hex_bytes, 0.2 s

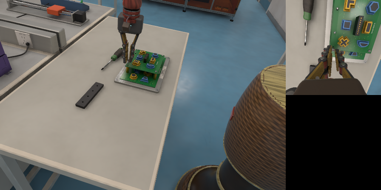R -15 437 748, 0 100 0, 99 0 -12, 8. Camera 531, 7 65 76, 99 -11 0

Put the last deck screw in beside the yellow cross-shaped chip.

8077F7849800800800F53
